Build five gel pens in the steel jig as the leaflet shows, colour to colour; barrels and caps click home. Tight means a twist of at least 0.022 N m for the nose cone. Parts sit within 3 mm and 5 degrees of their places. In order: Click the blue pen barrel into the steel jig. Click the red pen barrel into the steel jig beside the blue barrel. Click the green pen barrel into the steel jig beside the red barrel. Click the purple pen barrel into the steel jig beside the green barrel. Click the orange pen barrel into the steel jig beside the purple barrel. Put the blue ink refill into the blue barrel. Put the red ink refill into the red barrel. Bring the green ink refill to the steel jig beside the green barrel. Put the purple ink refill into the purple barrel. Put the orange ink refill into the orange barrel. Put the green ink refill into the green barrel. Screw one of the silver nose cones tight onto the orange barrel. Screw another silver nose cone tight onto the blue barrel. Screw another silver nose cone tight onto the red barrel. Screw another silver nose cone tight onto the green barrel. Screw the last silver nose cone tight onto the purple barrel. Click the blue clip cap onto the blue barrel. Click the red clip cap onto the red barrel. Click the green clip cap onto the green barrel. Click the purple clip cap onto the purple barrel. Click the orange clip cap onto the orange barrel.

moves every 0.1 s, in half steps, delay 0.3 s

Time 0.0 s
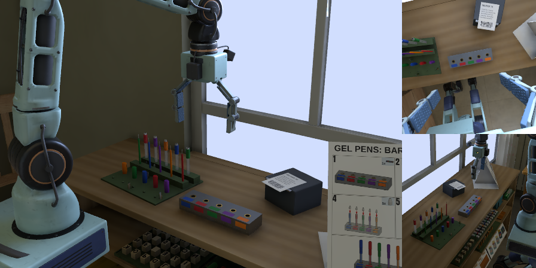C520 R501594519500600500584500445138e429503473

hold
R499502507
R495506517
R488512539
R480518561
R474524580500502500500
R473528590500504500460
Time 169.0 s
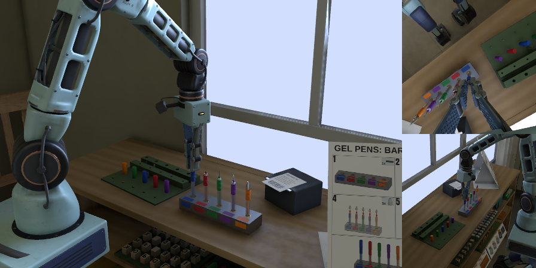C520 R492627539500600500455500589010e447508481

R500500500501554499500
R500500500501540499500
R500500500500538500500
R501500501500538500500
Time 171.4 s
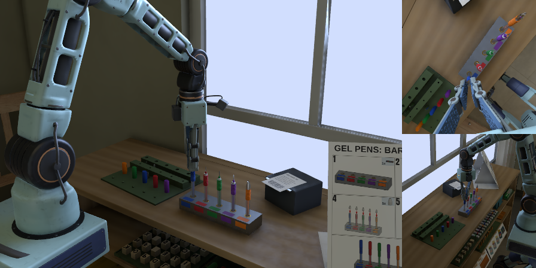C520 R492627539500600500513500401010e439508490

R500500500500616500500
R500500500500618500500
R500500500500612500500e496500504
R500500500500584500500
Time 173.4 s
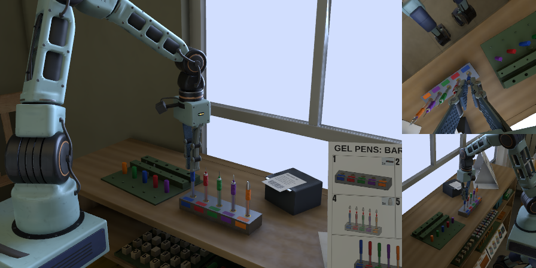C520 R492627539500600500447500585010e426511504

hold
hold
R500500500500482500500e494502506
R500500500500458500500
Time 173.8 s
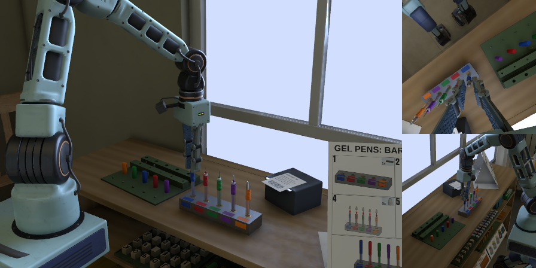C520 R492627539500600500447500585019e426511505

R499500501500430500500
R500500500500404500500
R500500500500390500500
R500500500500384500500
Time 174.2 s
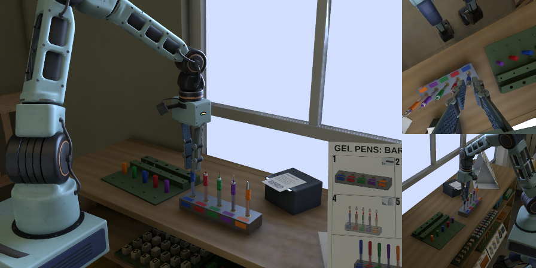C520 R492627539500600500430500571019e426511505

R500500500500384500500
R500498500500384500500
R500500500500384500500
R500500500500386500500
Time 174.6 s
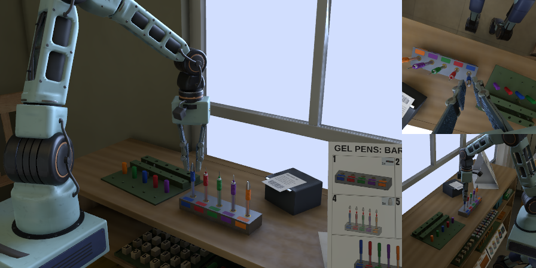C520 R492627539500600500400500497019e430509500

R500500500500386500500
R500500500500388500500
R500500500500388500500
R500500500500386500500
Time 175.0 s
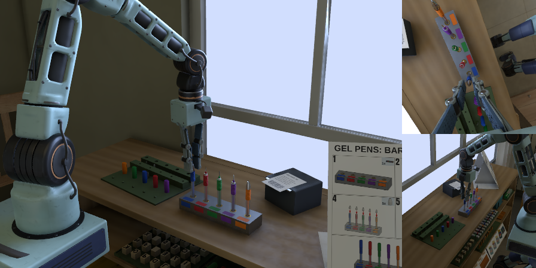C520 R492627539500600500438500422019e433508497

R500500500500386500500
R500500500500384500500
R500498500500386500500
R500498500499386499500
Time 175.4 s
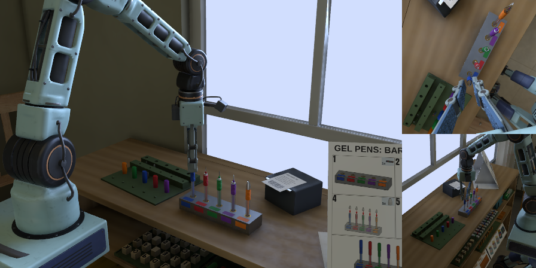C520 R492627539500600500518500402019e435508494

R500500500499386499500
R500502500499384501500
R500500500499384501500
R500500500500384500500
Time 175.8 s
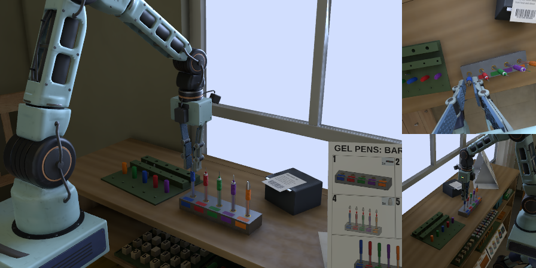C520 R492627539500600500586500449019e437507491

R500500500500384500500
R500500500500386500500
R500500500500386500500
R500500500500384500500
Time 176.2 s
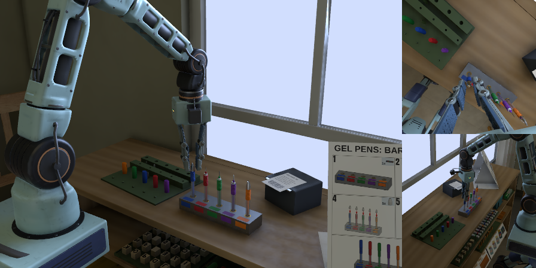C520 R492627539500600500594500533019e439507489

R500500500500386500500
R500500500500386500500
R499500499500386500500
R500500500500386500500
